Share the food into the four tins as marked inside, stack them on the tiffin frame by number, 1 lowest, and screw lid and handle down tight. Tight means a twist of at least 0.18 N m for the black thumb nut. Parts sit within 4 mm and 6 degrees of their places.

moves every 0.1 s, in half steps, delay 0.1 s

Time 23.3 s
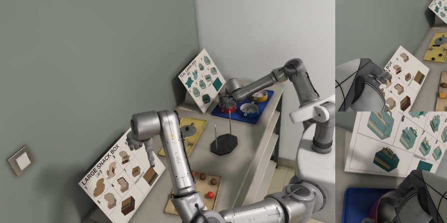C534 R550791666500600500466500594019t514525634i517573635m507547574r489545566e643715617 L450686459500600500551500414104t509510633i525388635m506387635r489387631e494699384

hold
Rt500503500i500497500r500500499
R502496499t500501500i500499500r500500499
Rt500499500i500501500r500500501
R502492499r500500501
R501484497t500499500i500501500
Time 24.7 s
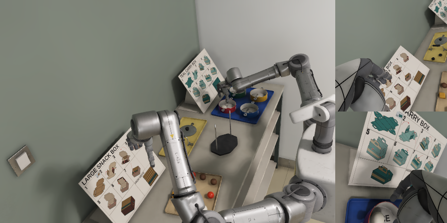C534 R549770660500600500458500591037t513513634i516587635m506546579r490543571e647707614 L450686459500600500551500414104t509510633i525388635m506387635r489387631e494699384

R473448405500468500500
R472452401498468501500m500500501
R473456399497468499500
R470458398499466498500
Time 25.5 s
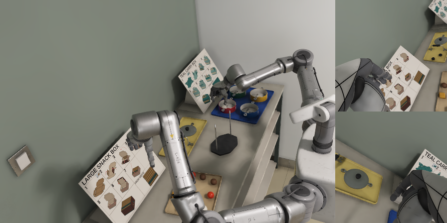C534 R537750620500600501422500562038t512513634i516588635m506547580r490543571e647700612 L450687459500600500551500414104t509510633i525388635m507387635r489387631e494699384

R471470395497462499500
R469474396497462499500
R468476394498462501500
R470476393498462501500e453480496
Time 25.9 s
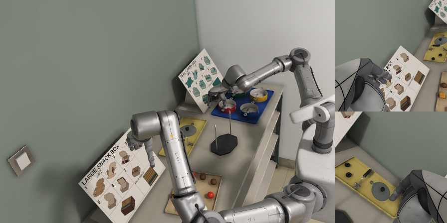C534 R531744598500600500408500539038t512513634i516588635m506547580r490543571e641697612 L450686459500600500551500414104t509510633i525388635m506387635r489387631e494699384

R470480393498462501500e448478494
R470482393500460500500
R471488395500460500500
R469492396498462501500
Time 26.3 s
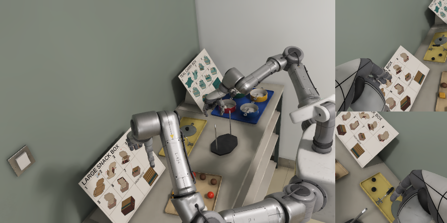C534 R524740576500600501401500512038t512513634i516588635m506547580r490543571e631693610 L450686458500600500551500414104t509510633i525388635m506387635r489387631e494698384

R469500396498462501500
R471510395498462501500e427494485
R472522397498462501500e424498484
R471532399498462501500
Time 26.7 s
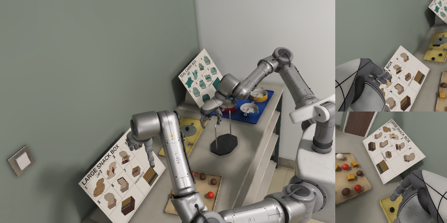C534 R517741551500600501402500481038t512513634i516588635m506547580r490543571e613691607 L450687459500600500551500414104t509510633i525388635m507387635r489387631e494699384

R472540401498462501500
R472546403498462501500
R473548405498464501500
R473548405498464501500e413526469
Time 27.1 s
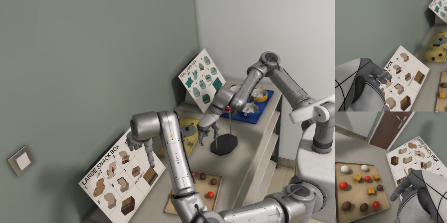C534 R512748533500600501410501457038t512513634i516588635m506547580r490543571e600694604 L450687458500600500551500414104t509510633i525388635m507387635r489387631e494698384

R473546405498464501500e413526463
R475546404498466501500e413530458
R473546405498466501500e413534454
R473546405498466501500e416534449
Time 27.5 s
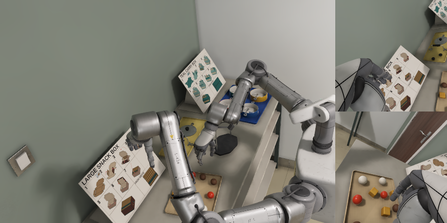C534 R506758513501600501423501436038t512513634i516588635m506547580r490543571e582698597 L450687458500600501551500414104t509510633i525388635m507387635r489387631e494699384

R473546405498468501500
R475548404499470503500
R474550407499470503500
R474552413499472503500
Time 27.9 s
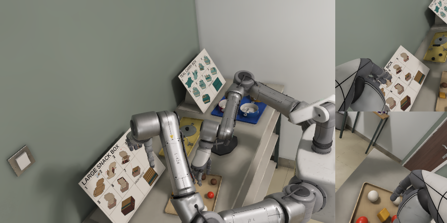C534 R499769490501600501443501418038t512513634i516588635m506547580r490543571e561708581 L450687458500600500551500414104t509510633i525388635m507387635r489387631e494699384

R477554421498474501500
R484550442498482501500
R492540466499490503500e473528468
R499520487
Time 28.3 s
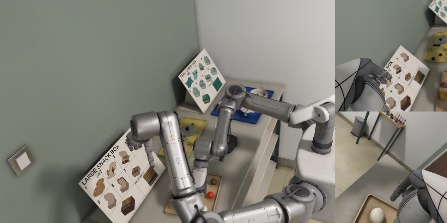C534 R495780475501600500457500410038t513513634i516588635m506547580r490543571e551716571 L450687458500600501551500414104t509510633i525388635m506387635r489387631e494698384

R502504499
hold
hold
hold
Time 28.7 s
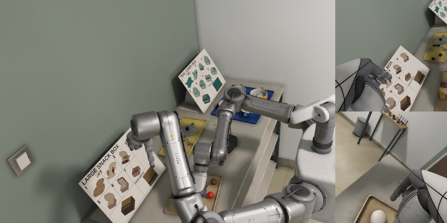C534 R494782474500600500458500409038t512513634i516588635m506547580r490543571e551716570 L450686458500600501551500414104t509510633i525388635m506387635r489387631e494698384

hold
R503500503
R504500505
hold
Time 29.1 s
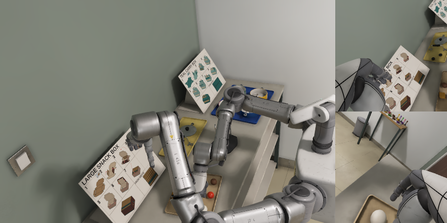C534 R494782474500600500458500409038t512513634i516588635m506547580r490543571e551716571 L450687458500600501551500414104t509510633i525388635m506387635r489387631e494698384

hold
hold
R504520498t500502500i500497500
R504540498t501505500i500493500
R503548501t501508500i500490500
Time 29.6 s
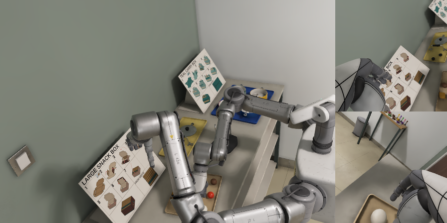C534 R495785474500600500458500409036t513514634i516586635m506547580r490543571e551719571 L450686458500600501551500414104t509510633i525388635m507387635r489387631e494698384

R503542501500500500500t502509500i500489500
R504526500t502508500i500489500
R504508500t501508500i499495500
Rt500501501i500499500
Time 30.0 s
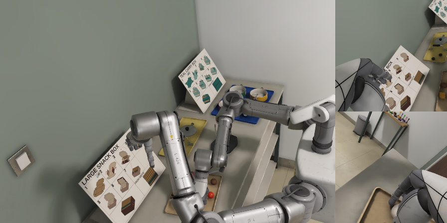C534 R495792474500600500458500409021t514523634i517575636m507547580r490543571e550723571 L450687458500600501551500414104t509510633i525388635m506387635r489387631e494698384

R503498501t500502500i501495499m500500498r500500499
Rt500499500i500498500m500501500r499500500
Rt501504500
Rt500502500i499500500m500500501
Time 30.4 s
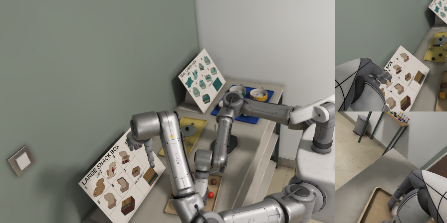C534 R495792475500600500458500409016t515527634i517570635m507547579r489543571e550723571 L450687458500600501551500414104t509510633i525388635m506387635r489387631e494698384

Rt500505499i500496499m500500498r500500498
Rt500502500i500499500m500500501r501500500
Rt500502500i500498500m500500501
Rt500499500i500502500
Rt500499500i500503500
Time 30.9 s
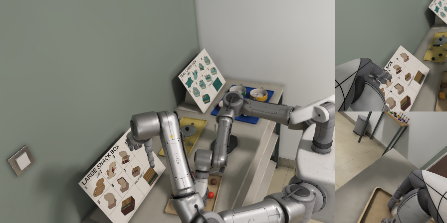C534 R495792474500600500458500409011t515531634i517569635m507547580r490543571e550723571 L450687458500600501551500414104t509510633i525388635m506387635r489387631e494698384

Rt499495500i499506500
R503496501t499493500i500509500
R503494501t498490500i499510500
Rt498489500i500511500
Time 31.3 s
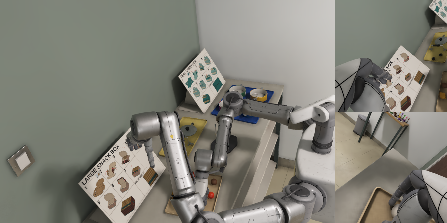C534 R495792475500600500458500409021t514525634i517577635m507547581r490543571e550723571 L450687458500600501551500414104t509510633i525388635m506387635r489387631e494698384

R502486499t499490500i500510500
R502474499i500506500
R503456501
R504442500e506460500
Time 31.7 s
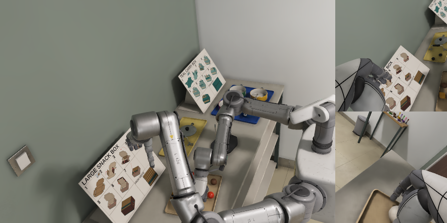C534 R495787474500600500458500409037t513514634i516588635m507547581r490543571e551720571 L450687458500600501551500414104t509510633i525388635m506387635r489387631e494698384

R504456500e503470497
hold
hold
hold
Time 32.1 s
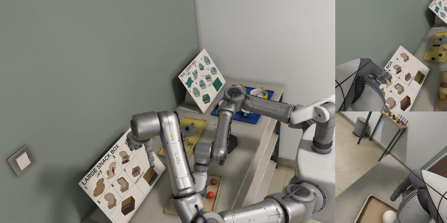C534 R495782474500600500458500409038t512513634i516588635m507547581r490543571e551716571 L450687458500600501551500414104t509510633i525388635m506387635r489387631e494698384

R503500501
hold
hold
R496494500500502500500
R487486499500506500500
